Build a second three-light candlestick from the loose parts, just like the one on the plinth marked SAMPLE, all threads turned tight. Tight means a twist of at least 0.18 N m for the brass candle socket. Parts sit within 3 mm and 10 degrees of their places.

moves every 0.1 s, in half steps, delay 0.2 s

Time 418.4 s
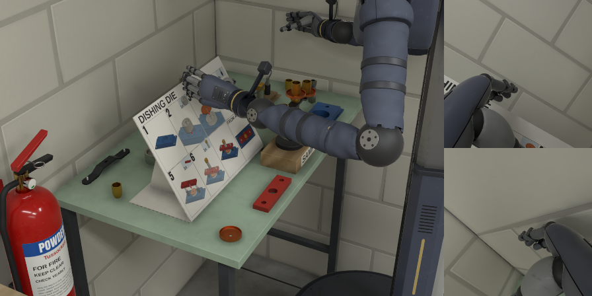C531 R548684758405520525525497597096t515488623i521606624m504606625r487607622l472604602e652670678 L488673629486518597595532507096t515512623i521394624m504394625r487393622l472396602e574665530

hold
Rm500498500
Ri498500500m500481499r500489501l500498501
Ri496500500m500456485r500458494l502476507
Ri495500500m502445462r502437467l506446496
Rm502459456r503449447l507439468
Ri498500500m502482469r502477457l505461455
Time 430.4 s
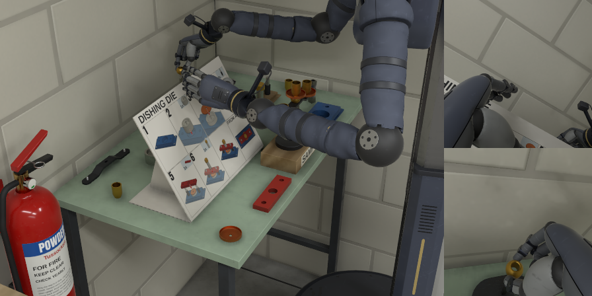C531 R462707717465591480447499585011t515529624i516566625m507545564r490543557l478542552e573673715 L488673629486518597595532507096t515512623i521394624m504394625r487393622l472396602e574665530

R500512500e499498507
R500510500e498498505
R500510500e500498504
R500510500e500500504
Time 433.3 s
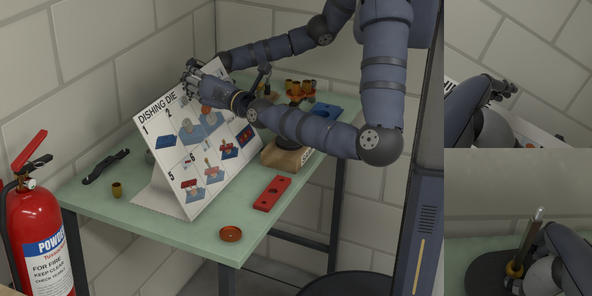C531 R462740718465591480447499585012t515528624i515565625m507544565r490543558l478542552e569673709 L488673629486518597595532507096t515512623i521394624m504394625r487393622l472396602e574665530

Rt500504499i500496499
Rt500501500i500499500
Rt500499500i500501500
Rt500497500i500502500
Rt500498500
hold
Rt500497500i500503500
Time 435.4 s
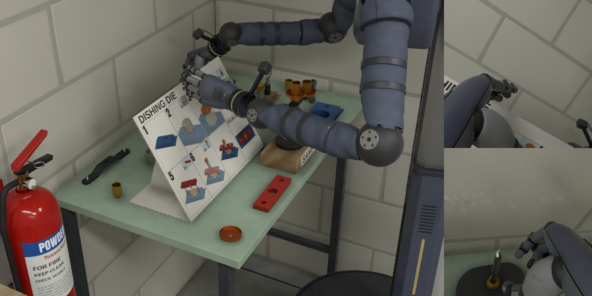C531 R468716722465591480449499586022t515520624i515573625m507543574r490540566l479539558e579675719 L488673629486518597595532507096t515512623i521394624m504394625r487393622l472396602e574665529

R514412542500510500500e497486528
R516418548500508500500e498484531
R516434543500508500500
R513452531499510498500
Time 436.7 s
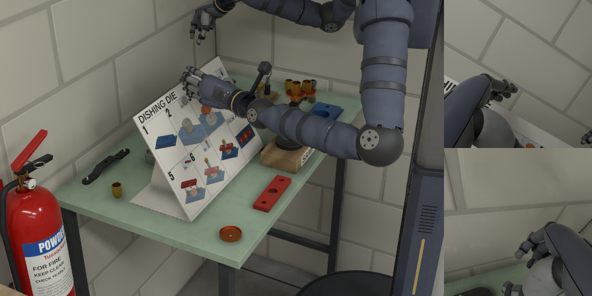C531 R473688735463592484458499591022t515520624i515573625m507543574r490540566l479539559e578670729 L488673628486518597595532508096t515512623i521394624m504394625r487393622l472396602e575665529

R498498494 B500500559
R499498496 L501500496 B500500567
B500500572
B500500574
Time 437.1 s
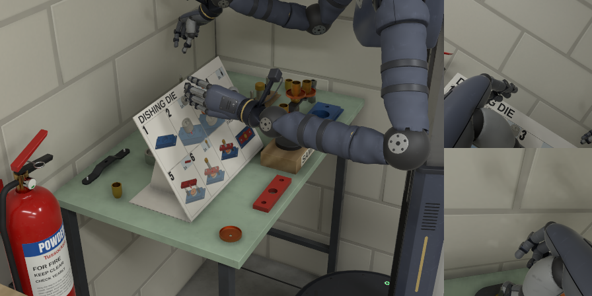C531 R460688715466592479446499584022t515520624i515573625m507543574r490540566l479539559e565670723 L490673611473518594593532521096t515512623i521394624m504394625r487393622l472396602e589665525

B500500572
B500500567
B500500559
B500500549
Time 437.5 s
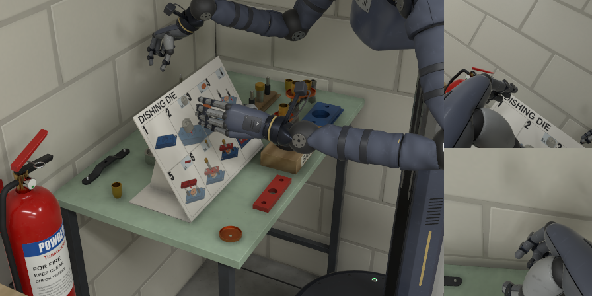C531 R446687680471592472429499571022t515520624i515573625m507543574r490540566l479539559e547670711 L498673585453518586586532540096t515512623i521394624m504394625r487393622l472396602e613665523

B500500537
B500500523
R500500504
R501500506 L498498504
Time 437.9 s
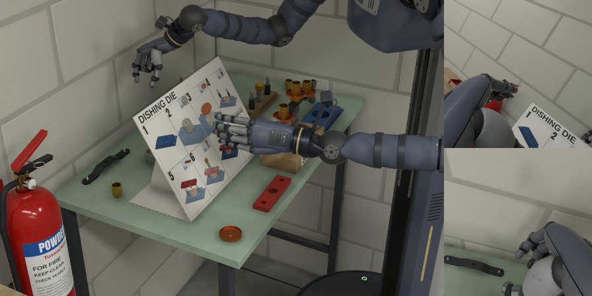C531 R441687654476592468419499559022t515520624i515573625m507543574r490540566l479539559e536670700 L506673568440518578579532553096t515512623i521394624m504394625r487393622l472396602e630665524

hold
hold
hold
R500500498
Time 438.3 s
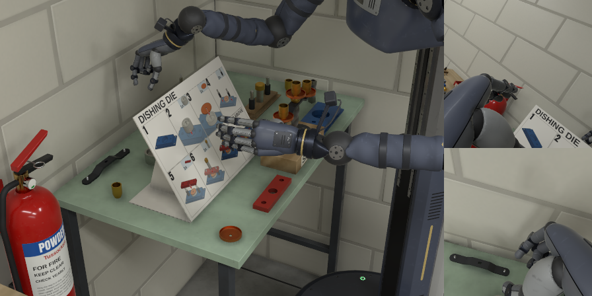C531 R441687652476592468418499558022t515520624i515573625m507543574r490540566l479539559e535670699 L507673567439518577578532554096t515512623i521394624m504394625r487393622l472396602e631665525

hold
hold
hold
Rt500499501i500502501m499500502
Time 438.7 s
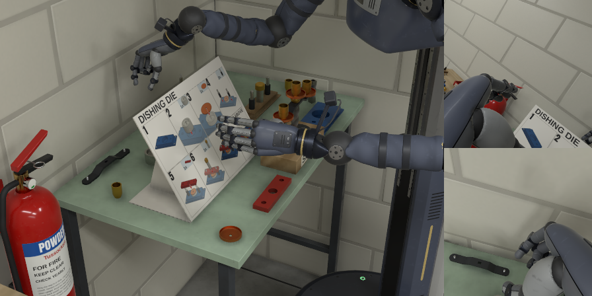C531 R441688652476592468418499558022t515520624i515573625m507543574r490540566l479539559e535670699 L507673567439518577578532554096t515512623i521394624m504394625r487393622l472396602e631665525

Rt500491502i501511502m499502514
Rt500480501i502521501m498513534
Rt500474499i504525499m499543546
Rt500476497i506521497m500554536
Ri506512498m502547516
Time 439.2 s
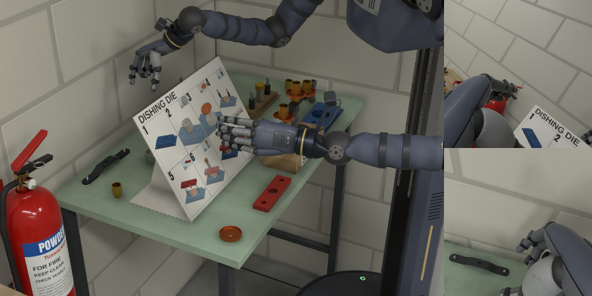C531 R441687652476592468418499558046t515507626i517589627m505549599r490540566l479539559e535670699 L507673567439518577578532554096t515512623i521394624m504394625r487393622l472396602e631665525

Ri504506499m502526502
Rm501511499
Rt501500500i501499500m500502499
R508498515500506500500t500503501i501499500m500498500
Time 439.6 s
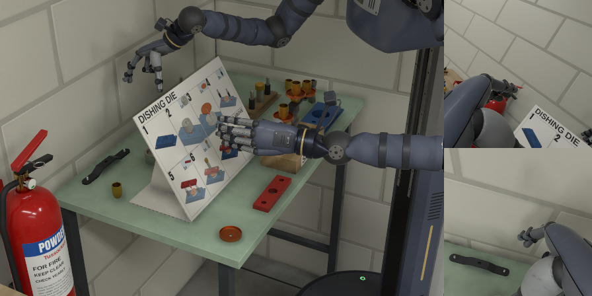C531 R441687652476592468418499558096t515488623i523606624m506604626r490540566l479539559e535670699 L507673567439518577578532554096t515512623i521394624m504394625r487393622l472396602e631665525

R521494539500514500500t500510503i500496502m500493501r500500498l500500499
R534492563500522500500t500503501i500501499m500498500r500500501l500499500
R544492580500528498500t500501500i500503499r500500501
R550494587500532498500t499500500i500502500m500500499r500500501l500500501
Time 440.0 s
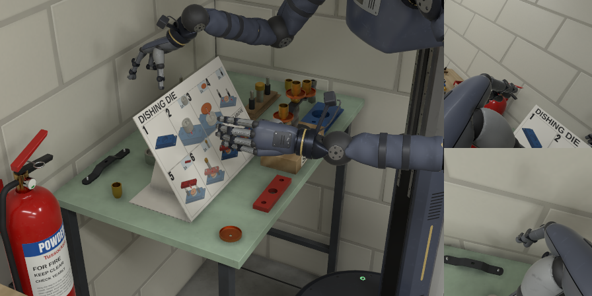C531 R444687658474592469423499563092t515493625i523600626m506601626r490540565l479539559e537671701 L507673567439518577578532554096t515512623i521394624m504394625r487393622l472396602e631665525

R551498589500534498500t500506501i500497501m500496500r500500498l500501499
R553502589500534498500t500501500i500498500m500499500r500500499l501500500e546506538
R556506588500534498500t500505501i500498501m500498501r500500499l501500499e548504538
R558510586500534498500t500500499i500503498m500497500r500500501l500500501e552506533
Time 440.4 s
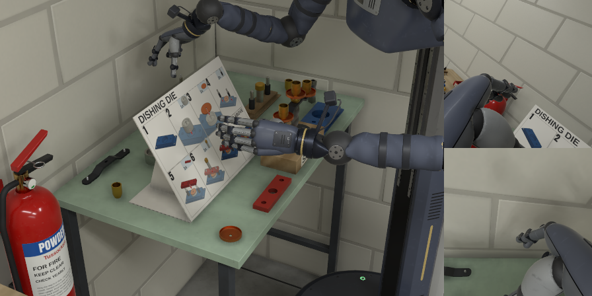C531 R454686677468592476440500580087t515496625i523599626m506599625r490540565l478539559e546673708 L507673567439518577578532554096t515512623i521394624m504394625r487393622l472396602e631665525

R562516582500534498500t500502499i500501498m500496500e557506527
R565520581500534498500i500499499m500496500l500500501
R565524577500534498500t500503500i500496500m500496500
R568530571500534496500t500504500i500494500m500496500
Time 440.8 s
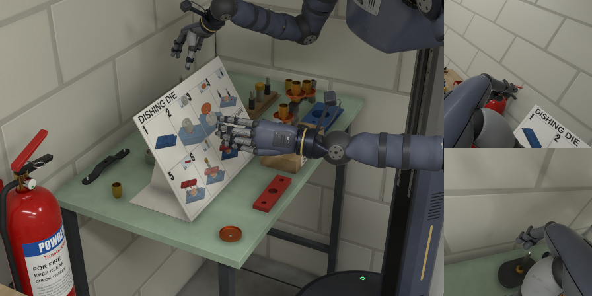C531 R467688695464592484462501592084t515498625i523598625m506596625r490540566l478539560e558674716 L507672567439518577578532554096t515512623i521394624m504394625r487393622l472396602e631665525

R570532569500534498500t500504500m500496500e565504510
R572536565500536498500t500504500i501496500m500497500e567502508
R575536560500536498500i500499500e568500500
R578538556500536498500t500508500i500496500m500496499r500500498l500500498e567500494
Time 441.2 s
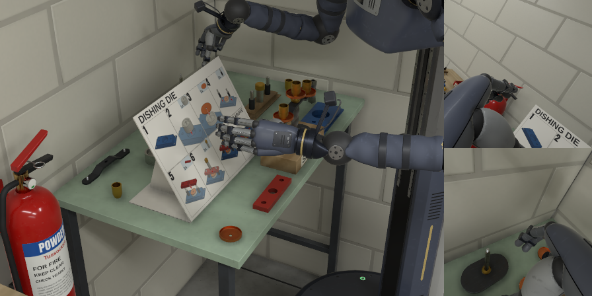C531 R482694711462592493486502599074t515502624i523592625m506591625r490540566l479539560e572676719 L507673567439518577578532554096t515512623i521394624m504394625r487393622l472396602e631665525

R580538552502536498500t500501500i500499500m500499500r500500499l501500500e568500490
R583536549502536498500t500506500i500496500m500497500l500500499e566500484
R585534545500536498500t500502500i500496500m500496501r500500501l500500501e565498480
R590534539500538496500t500504500i500495500m500495500e565496478
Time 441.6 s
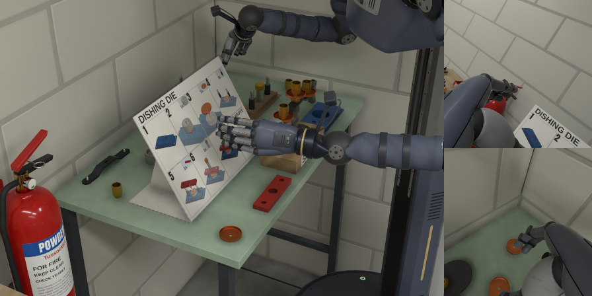C531 R499703724463593504513501599067t515507625i524589625m506588625r490540565l479539559e587676718 L507673567439518577578532554096t515512623i521394624m504394625r487393622l472396602e631665525

R592534536500538496500t500501500i500499500m500499500e564494474
R593532532500536498500t500506500i500497500m500498500r500500499l501500499e566490472
R594528526500534498500t500503500i500496500m500496500r500500501l501500500e566488470
R596524522500532498500t500504500i500495500m500495500e564486468
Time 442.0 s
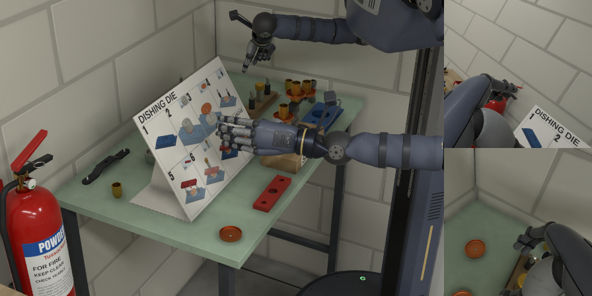C531 R519710733467593513540501592059t515510625i523585625m506585625r490540566l478539560e602675714 L507673567439518577578532554096t515512623i521394624m504394625r487393622l472396602e631665525

R598524518500532498500t500499500i500499500m500499500r500500501e565482464
R601522515500532498500t500505500i500498500m500498500r500500499l500500499e563478462
R601518511500532498500t500503500i500496500m500496500r500500499l499500500e563474462
R600516506500530498500t500504500i500495500m500495500l499500500e561470461
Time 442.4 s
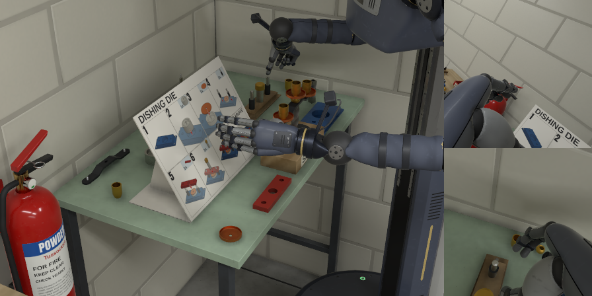C531 R540715737472594521561501579052t515514625i523581625m506581625r490540566l479539560e616671707 L507672567439518577578532554096t515512623i521394624m504394625r487393622l472396602e631665525

R598514504500526498500t500504500i500495500m500495500l500500501e561464467
R588512503500522498500t500500499i500499500m500499500l501500500e553458495
R572510501500518500500t500505499i500498499m500498499l501500499e543458513
R544506501500512500500t500499500i501500500m500499500l501500500e527472511
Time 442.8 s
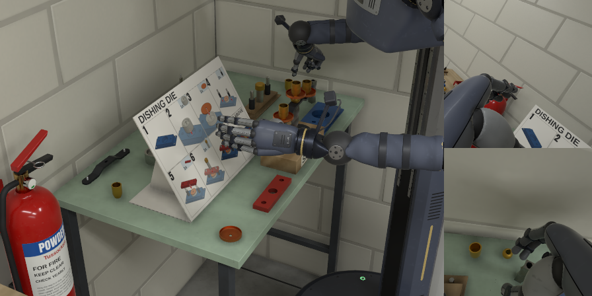C531 R562719739478594526576500565042t515519625i523576625m506575625r490540566l478539560e630664699 L507673567439518577578532554096t515512623i521394624m504394625r487393622l472396602e631665525

R518502500t500505500i500497500m500497500l500500499
Rt500509499i500495500m500495499r500500497l500500498
Rt501514497i499492499m500493498
Rt500497500i500500501m500501500r500500501l500500501
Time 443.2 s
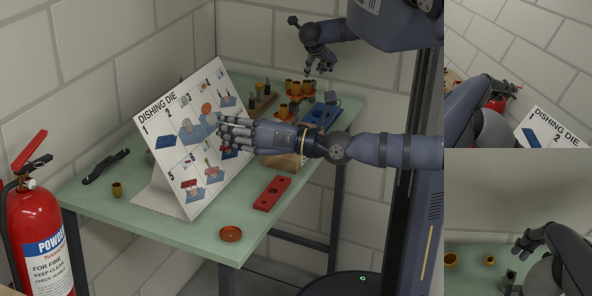C531 R570720739479594528580500559037t515521624i524574625m506573625r490540565l479539559e636658700 L507672567439518577578532554096t515512623i521394624m504394625r487393622l472396602e631665525

R500510500i500503500r500500502
R500528500t499491502
R500540500i500501500r500500501
R498540500
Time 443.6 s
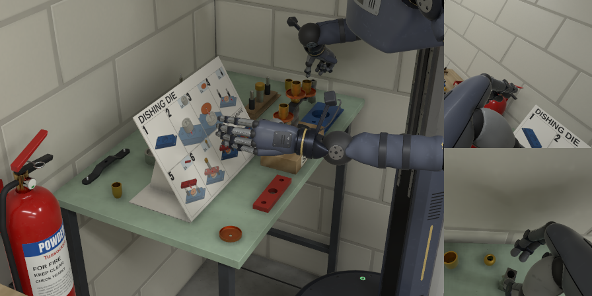C531 R570721739479594528580500559035t515522624i523572625m506572625r490540565l479539559e636658700 L507673567439518577578532554096t515512623i521394624m504394625r487393622l472396602e631665525

R500534500
R500528500e494506503
R500518500
hold
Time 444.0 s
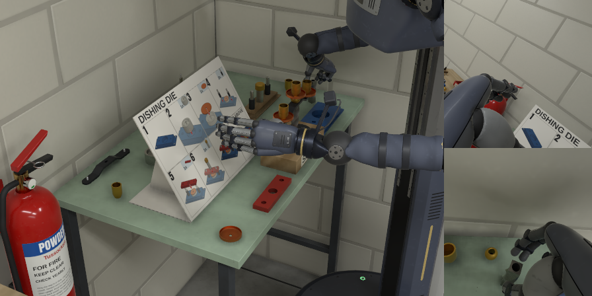C531 R570729739480594528580500559037t515520624i523573625m506573625r490540566l479539559e634661698 L507673567439518577578532554096t515512623i521394624m504394625r487393622l472396602e631665525

hold
Rt500506500i500495500m500496501
Rt500513500i500488500m500489501
Ri500488500m500488500
Rt500504499i500498499m500498499
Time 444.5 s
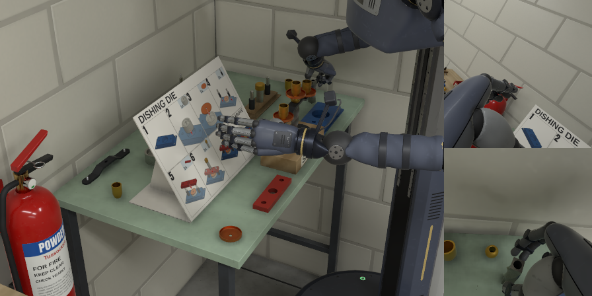C531 R570731739479594528580500560035t515522624i524572626m506572625r490540566l479539559e634661699 L507673567439518577578532554096t515512623i521394624m504394625r487393622l472396602e631665525

Rt501510497i499496498m500496498r500501498l500500498
Rt502518493i499492497m500493496r500500497l501500497
Rt502521493i499489497m500489496r500500497
Rr500500497l501501497
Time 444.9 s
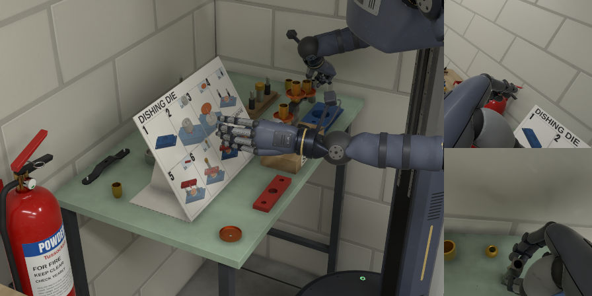C531 R570731739479594528580500560017t515532624i523563625m506565625r490540565l479539559e634661699 L507673567439518577578532554096t515512623i521394624m504394625r487393622l472396602e631665525

Rr500500497
Rr500500497l500500498
Rr500500497l500500498
R500494498
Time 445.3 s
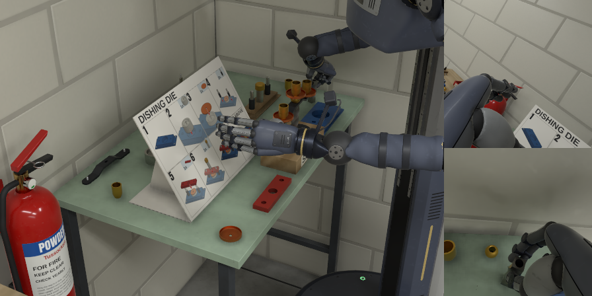C531 R570731739480594528580500559013t516534623i524561625m507564625r490540561l479540555e634661699 L507673567439518577578532554096t515512623i521394624m504394625r487393622l472396602e631665525

R497474494r500501497l500501498
R490458485500494500500
R471458460500484500500t501518493m499487495l500501498e501496504
R452466436500474500500r499501499e491506505
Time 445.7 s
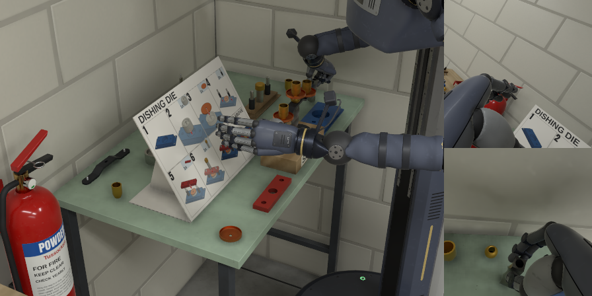C531 R569729739479594527580500560011t516535623i524559624m507564625r490540558l479540553e634661699 L507673567439518577578532554096t515512623i521394624m504394625r487393622l472396602e631665525

R439474424500468500500e481516504
R435480421500466500500e473524505
R432480429500464500500r500502499l500501500e467526510
R431476439500464500500e462526515
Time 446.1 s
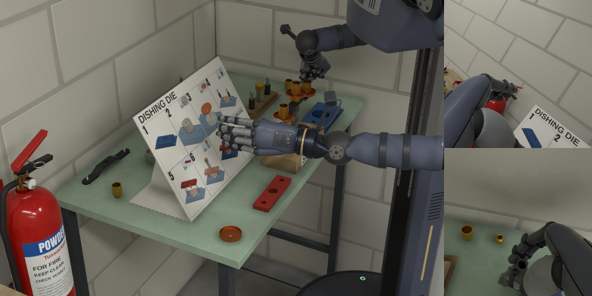C531 R560721726475594523569500572011t516535623i524559624m506564625r490541557l478541551e633662699 L507673567439518577578532554096t515512623i521394624m504394625r487393622l472396602e631665525

R430472451500464500500e457522521
R428468463500462500500e454522527
R425466472498462500500e450520532
R422464482498462500500e445520535
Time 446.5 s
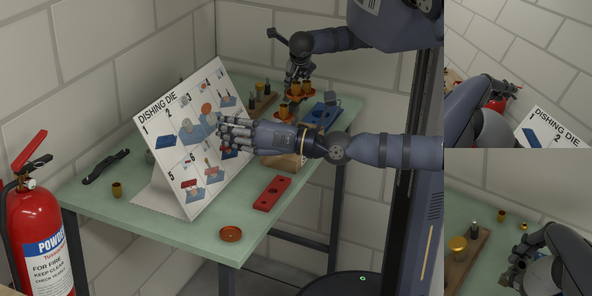C531 R545716713470594517547499588011t516535623i524559624m506564625r490543556l478542551e624668702 L507672567439518577578532554096t515512623i521394624m504394625r487393622l472396602e631665525

R415462489500462502500e437520538
R410462493500464502500e437524518
R406464494500464500500e435524506
R402464496500464500500t500517494m500486494
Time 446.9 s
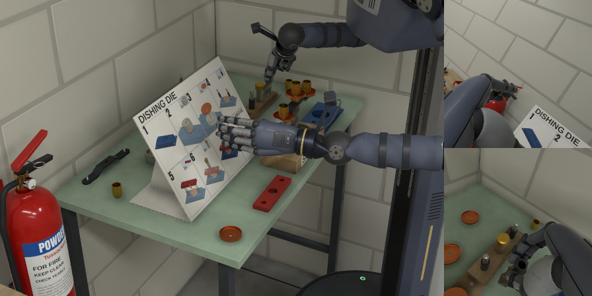C531 R528708708467594507521500598011t516535623i524559624m506564625r490543556l478542551e612672710 L507673567439518577578532554096t515512623i521394624m504394625r487393622l472396602e631665525

R399466500500464502500
R399468503500464502500e417504536
R398470507500466500500e417496538
R400468514500466500500e419490536
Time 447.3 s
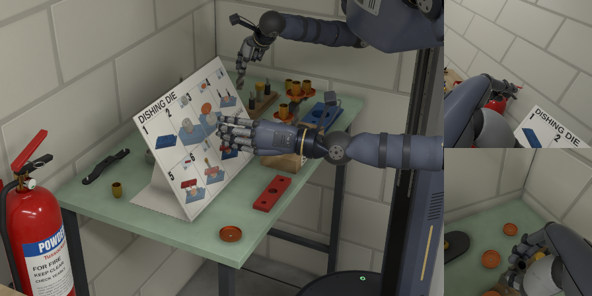C531 R506701707466594498494500600011t516535623i524558624m507564625r490543556l478542551e596676713 L507673567439518577578532554096t515512623i521394624m504394625r487393622l472396602e631665525

R399468518500466502500e425484537
R400470524500468502500i499495499e429480537
R403470532498468500500e433474538
R411472537498470500500e441470537
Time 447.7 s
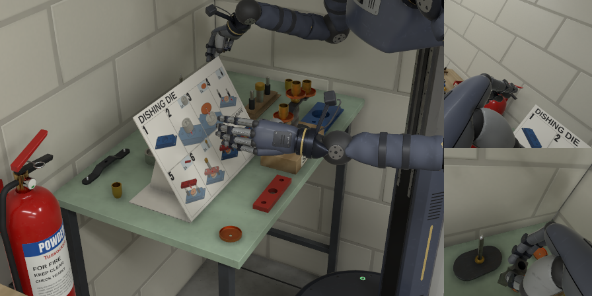C531 R484694709468594490468500595011t515534624i524558624m507564625r490543556l478542551e579675721 L507673567439519577578532554096t515512623i521394624m504394625r487393622l472396602e631665525

R427478535500474502500e456472533
R448484528500482502500t500517494i499496498m499488494
R474490517500490502500t500516494
Rt500515495i499497499
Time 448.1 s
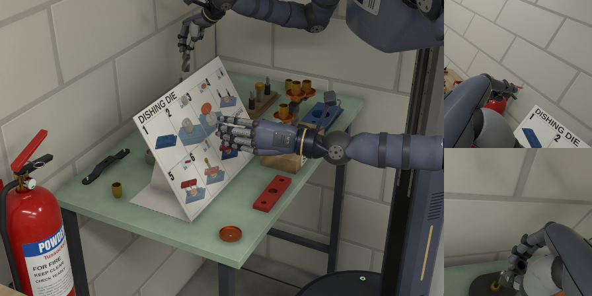C531 R465689716471594482448500586011t515534624i524558625m507564625r490543556l478542551e565669728 L507673567439519577578532554096t515512623i521394624m504394625r487393622l472396602e631665525

Rt500516494i499496499
R502500498t500518493m499487494
Ri499495498
hold
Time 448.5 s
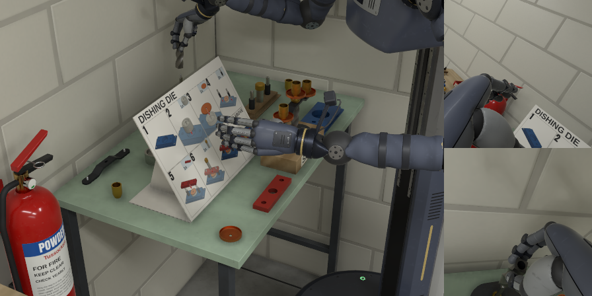C531 R462688718471594481445500583012t515534624i523559624m507564625r490543556l478542551e563667730 L507673567439518577578532554096t515512623i521394624m504394625r487393622l472396602e631665525

R500502500
R500506498
R499510496
R499512496
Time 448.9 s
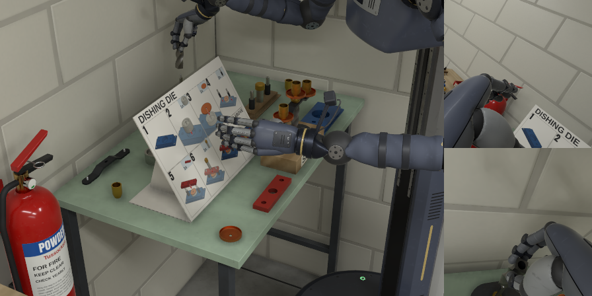C531 R462688718471594481445500583011t515535623i523558624m506564625r490543556l478542551e563667730 L507673567439518577578532554096t515512623i521394624m504394625r487393622l472396602e631665525

R498510498
R500510498
R500510498498500498500
R498510498
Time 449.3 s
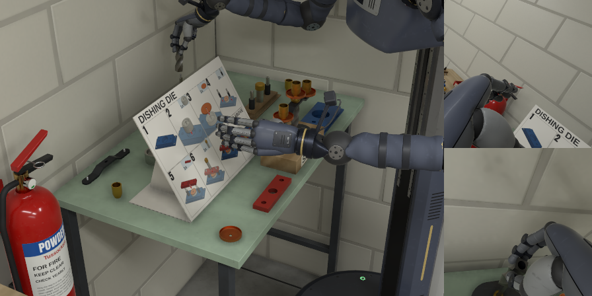C531 R461690717471594481445500583011t515535623i523558624m506564625r490543556l478542551e564668729 L507673567439518577578532554096t515512623i521394624m504394625r487393622l472396602e631665525

R498510498
R500512500
R500512500
R502514500
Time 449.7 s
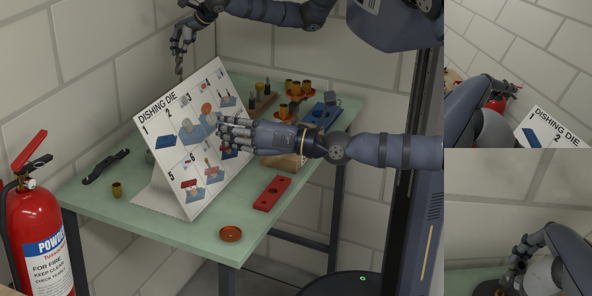C531 R461693716472594480445501583011t515535623i523558624m506564625r490543556l478542551e563669728 L507673567439518577578532554096t515512623i521394624m504394625r487393622l472396602e631665525

R502498500
hold
hold
hold
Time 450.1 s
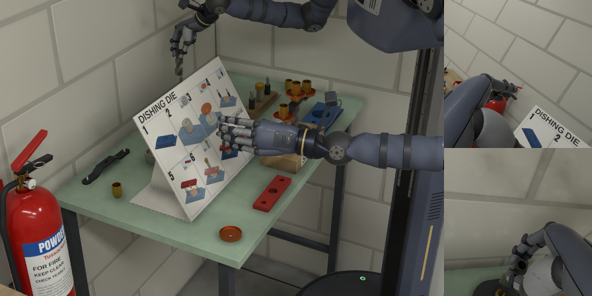C531 R461693716472594480445501583011t516535623i523558624m506563624r490543556l478542551e564669728 L507673567439518577578532554096t515512623i521394624m504394625r487393622l472396602e631665525

hold
hold
R500490500
R500482500
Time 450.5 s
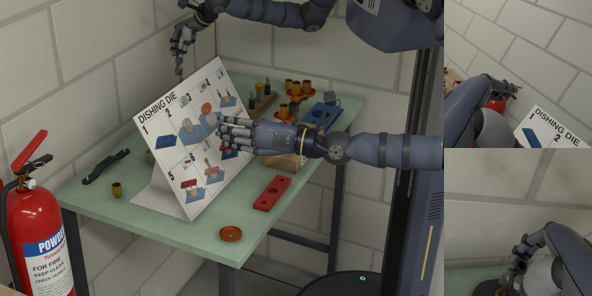C531 R461693716472594480445501583011t516535623i523558624m506563625r490543556l478542551e564669728 L507673567439518577578532554096t515512623i521394624m504394625r487393622l472396602e631665525

R500478500
R500480500t498518494
R500484500
hold
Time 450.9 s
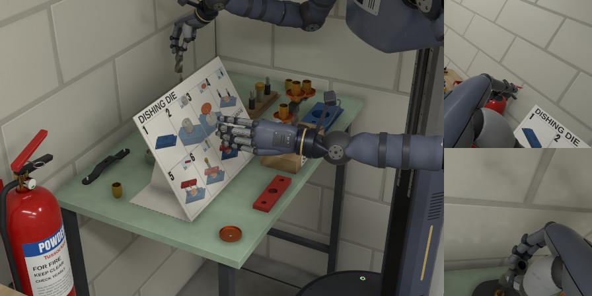C531 R461690716472594480445501583011t516535623i523558624m506563625r490543556l478542551e563668728 L507673567439518577578532554096t515512623i521394624m504394625r487393622l472396602e631665525

hold
hold
R500502500t501518493i500497499
R500506500
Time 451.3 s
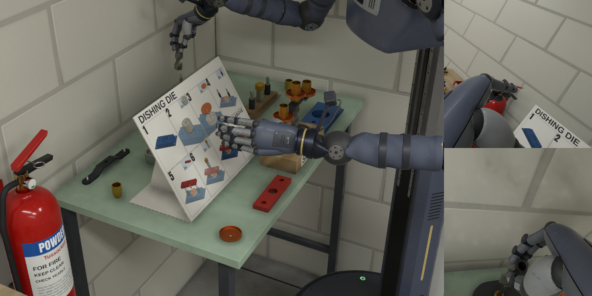C531 R461689716472594480445501583011t514534624i523558624m506563625r490543556l478542551e562668729 L507673567439518577578532554096t515512623i521394624m504394625r487393622l472396602e631665525

R500510498500500502500
R500512498
R498510500
R498510500
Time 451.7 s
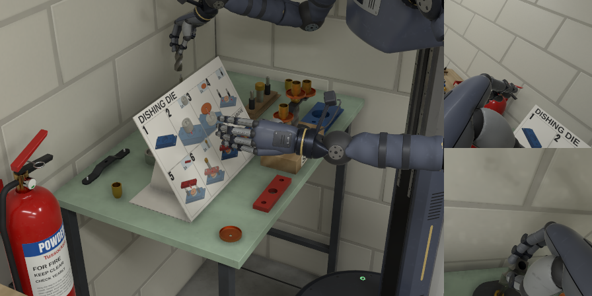C531 R461690716472594480445501583011t515535624i524558624m506564625r490543556l478542551e563668728 L507673567439518577578532554096t515512623i521394624m504394625r487393622l472396602e631665525

R500510500
R500510500500500502500
R500510500
R502512500
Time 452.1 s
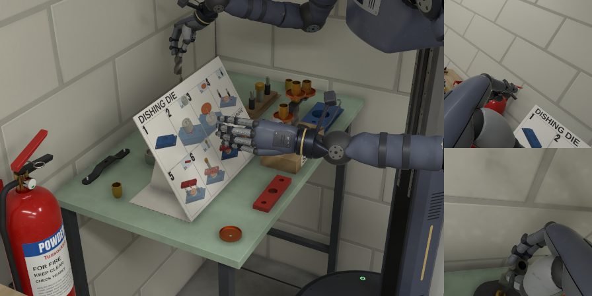C531 R461692716472594480445501583011t515535623i524558624m506564625r490543556l478542551e563669728 L507673567439518577578532554096t515512623i521394624m504394625r487393622l472396602e631665525

R502512500
R500510500
R500510500
R500510498
